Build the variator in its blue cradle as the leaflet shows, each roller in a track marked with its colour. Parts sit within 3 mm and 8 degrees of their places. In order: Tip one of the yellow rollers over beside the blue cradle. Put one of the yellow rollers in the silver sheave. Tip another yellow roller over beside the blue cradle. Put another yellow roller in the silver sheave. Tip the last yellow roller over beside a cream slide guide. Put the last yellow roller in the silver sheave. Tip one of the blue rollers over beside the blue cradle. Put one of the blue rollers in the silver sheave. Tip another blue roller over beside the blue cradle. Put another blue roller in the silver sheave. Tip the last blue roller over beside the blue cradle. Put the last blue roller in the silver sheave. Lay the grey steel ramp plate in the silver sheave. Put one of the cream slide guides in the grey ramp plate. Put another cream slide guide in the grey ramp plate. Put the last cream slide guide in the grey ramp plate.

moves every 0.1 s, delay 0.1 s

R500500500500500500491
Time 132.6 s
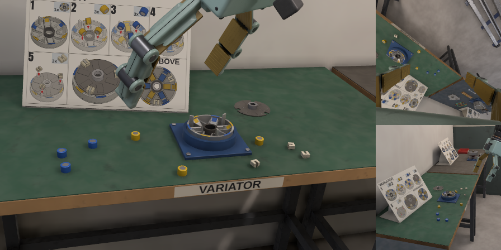C528 R503565407465589529434499425176e590395342

R500501503500501500500
R501504506499503500473
R502508511498506499500
R504510516498508498471
R505512521497510498500
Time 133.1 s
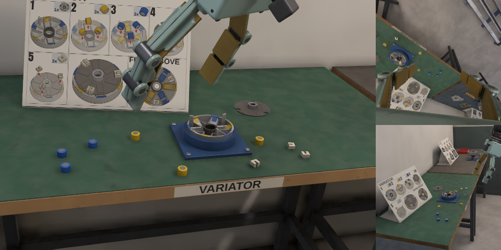C528 R503568411467590529430498429146e588396344

R506513524497512498464
R506513526498513498500
R507514526499513498465
R508513527499513498500
R509513527499513498466
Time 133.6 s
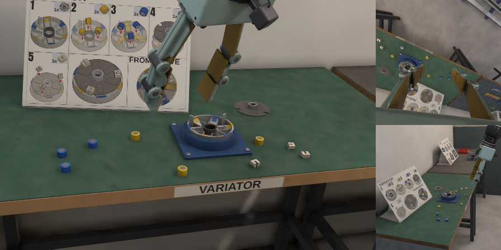C528 R507576424477592530416497446087e582402353

R509512528500513498500
R510513527501513498471
R508511526501512498500
R508510523501511498488
R506507518502509499500
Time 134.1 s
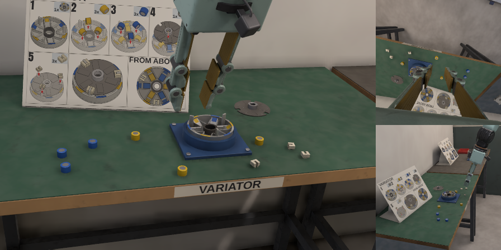C528 R513583439488594533405499469038e576410364

R505505511502506499500
R503502506
hold
hold
hold
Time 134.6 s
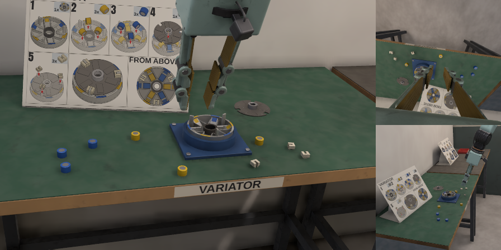C528 R514585442491593534403500475038e575411366

hold
R500502500
R500507500e500507500
R500514500e500515499
R500521500e500521500
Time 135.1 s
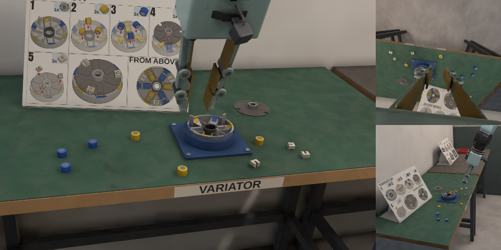C528 R514587442491593535403500474038e574412366

R499525500e498523502
R500525500e498523502
R500522500e499521500
R500520500e500520500
R500519500e500520500
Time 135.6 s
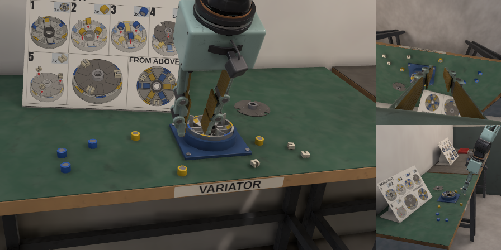C528 R514600442491593535403500474038e574424367

R500519500e500520500
R500519500e501520500
R500520500e500520500
R500520500e500520500
R500520500e500520500
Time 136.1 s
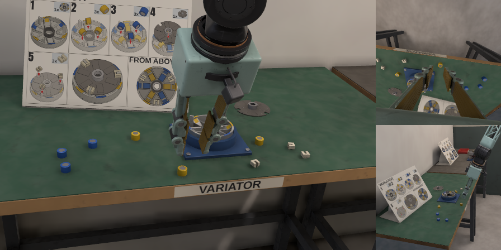C528 R514610442491593535403500474038e574435367

R500519500e501520499
R500513500e504517497
R500507500e503510497
hold
hold
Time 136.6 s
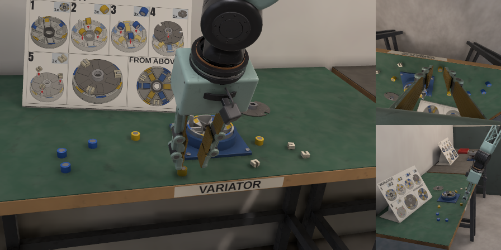C528 R514617442491593535403500474038e575444366

hold
hold
R495504506
R490509511500501500490
R492518508
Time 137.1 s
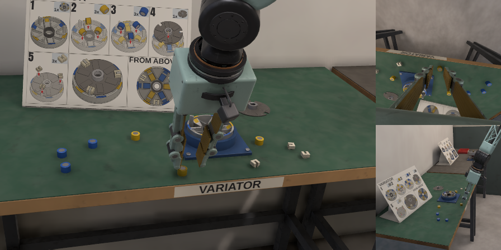C528 R512619445491593535403500475038e573446368

R497521502
R499515500
R500507500
hold
hold
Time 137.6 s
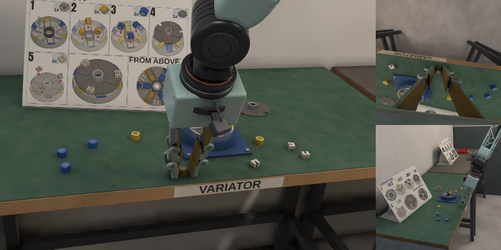C528 R511626445491593535403500475028e569450371

hold
R500500500500500500481
hold
hold
hold
hold
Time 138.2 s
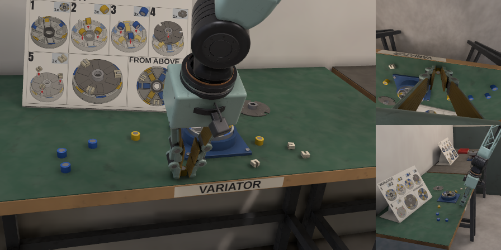C528 R511626445491593535403500475019e569450371

hold
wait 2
R500498500498500501500
R501496501497501502500
R502494502495503502500
R500493502493504503500
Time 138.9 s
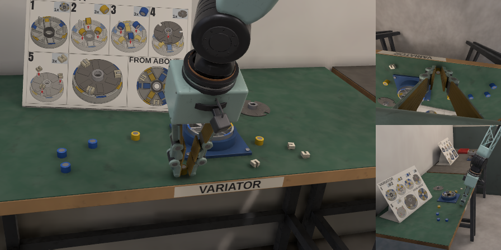C528 R511624445490594532403498477018e570449371

R499494503491505504500
R498495503490505504500
R497496505488506505500
R497497506486507505500
R496498508484508506500
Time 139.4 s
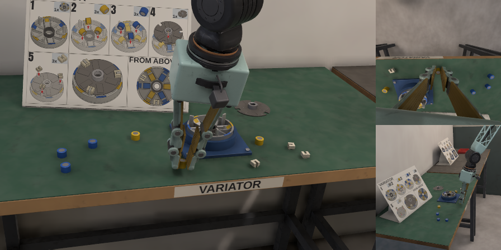C528 R511621447486598517401488489019e575449376

R494499511480510507500
R492499514473514508500
R489501517467516508500
R488502518466516507500
R489504517467515505500
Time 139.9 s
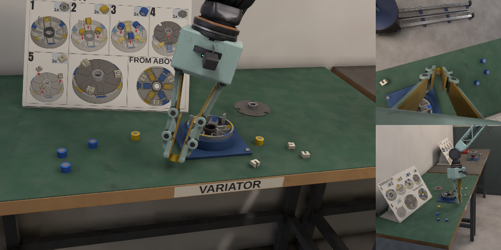C528 R506620454476595479404480520019e578461395

R491505515469514504500
R492506513472512503500
R494507510475510501500
R496509507480508500500
R498510504486505501500
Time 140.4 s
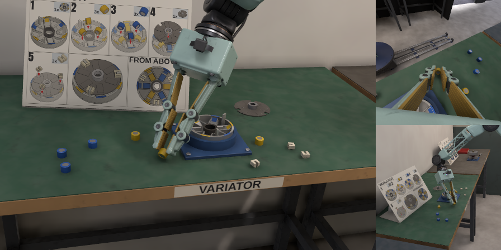C528 R502622461466575443412496547019e578490423

R500508502492503501510
hold
hold
hold
R500497500500501499500
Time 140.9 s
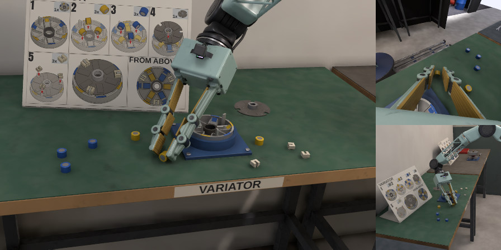C528 R501625462463568437414500550029e578500430

R500487500501503498500
R501478499502506495500
R502476498503514488500
R502482497505521482500
R502491496506526480500
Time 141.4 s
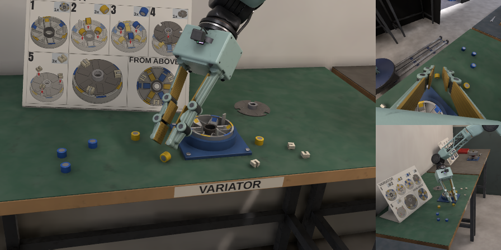C528 R502617462462574444423509564029e580490424

R502499497507530481500
R503502497508532482500
R503502496509533484500
R503503496509533486500
R503503496509533488500
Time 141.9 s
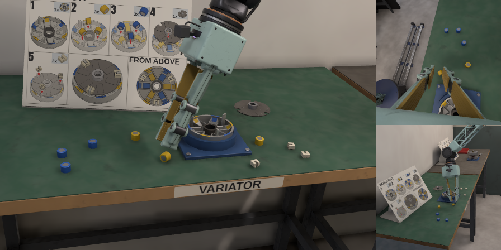C528 R503617460465590475477518596029e582468406

R502503496509532491500
R502503496509531494503
R502504497508529496500
R501504497508526497500
R501504498506519498500
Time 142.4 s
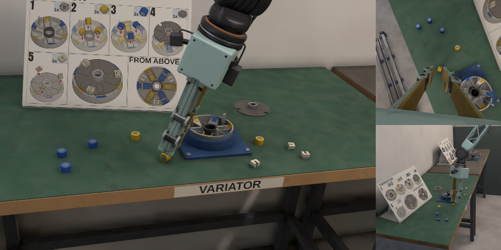C528 R505619458470595509540504592032e580453387

R500502498504511499500
R500502499502506499500
R499502499501503499500
hold
hold
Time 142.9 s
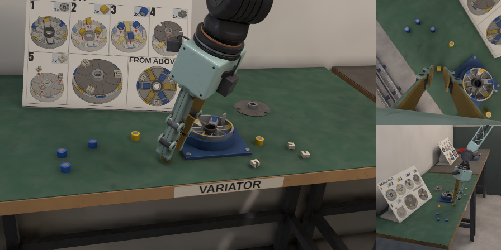C528 R504620457472595516551500586032e578452383

R503502499
R505504499500500500491
R504509500
R501513500
R499511500
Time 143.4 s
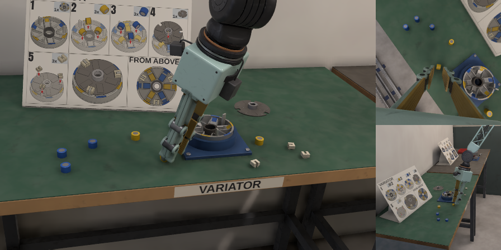C528 R506623457473595516551500586024e578452384

R500505500
hold
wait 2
R500500500500500500485
hold
hold
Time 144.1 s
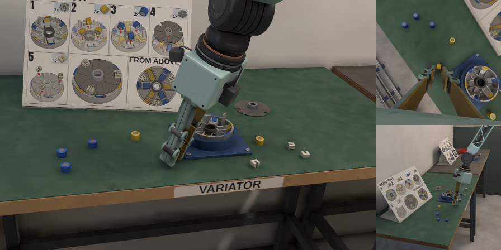C528 R506625457473595516551500586023e577454385

hold
hold
hold
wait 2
R500489501499501499500
R502478505498502498500
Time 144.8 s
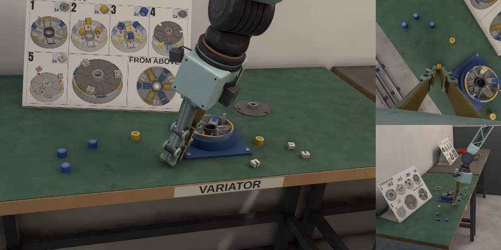C528 R506625457473595516551500586014e577454386

R510472518496505495500
R518474534493508492500
R526477546491510489500
R530480552491512488500
R528489550493511488500
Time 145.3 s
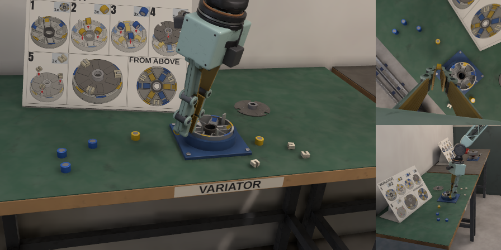C528 R513611469484598509560503580014e582454389

R524496542495509489500
R515506527498506492500
R506512512500504496500
R501512503501502498500
R501507501
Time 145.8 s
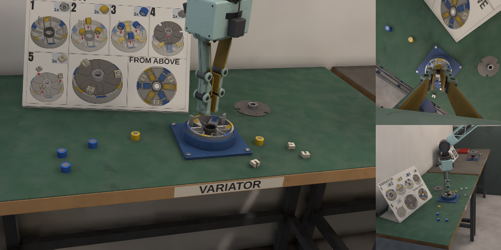C528 R523610487499600499571501570014e580466403

R501504500
hold
hold
hold
R499500500
R499501499
